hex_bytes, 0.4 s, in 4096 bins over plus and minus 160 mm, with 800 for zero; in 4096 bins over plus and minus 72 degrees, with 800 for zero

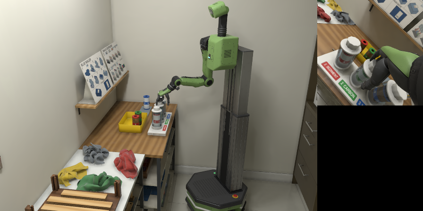R 25 947 2443, -7 100 1, -99 -7 -15, 54, tips 15 0 124, 20 94 126, 6 44 74, -10 40 66. Base. Camera 1141, 0 37 93, 100 1 0

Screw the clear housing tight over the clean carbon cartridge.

7D781F8028078098216A88008008007D78157F48008008008008008008028007FF
